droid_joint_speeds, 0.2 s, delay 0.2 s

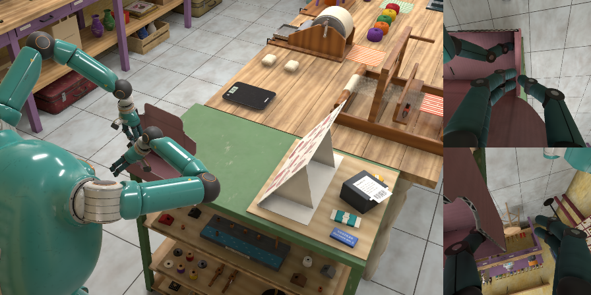R joints 77 44 -62 110 -89 62 79, 380 50 890, -16 58 -80, -98 1 20, 79, tips 0 -58 147, 12 38 146, -12 37 147. L joints 138 44 -128 101 -52 46 143, 481 75 942, 4 -8 -100, 8 99 -8, 1, tips 0 9 146, 12 -9 147, -12 -9 147. Torso joints 453. Base. Camera -493 -967 2057, 65 42 -63, 56 -83 2

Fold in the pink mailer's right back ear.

[-0.01, 0.01, 0.00, 0.01, 0.00, 0.00, -0.01, 0.37, 0.000, 0.000, 0.000, 0.000, 0.000, 0.000, 0.000, 0.000, 0.000, 0.01, -0.01, 0.00, 0.00, 0.00, 0.00, 0.02, 1.00, 0.000, -0.078, -0.045, 0.000, 0.061, -0.034, 0.000, 0.059, -0.030, 0.000, 0.000, 0.000, 0.00]
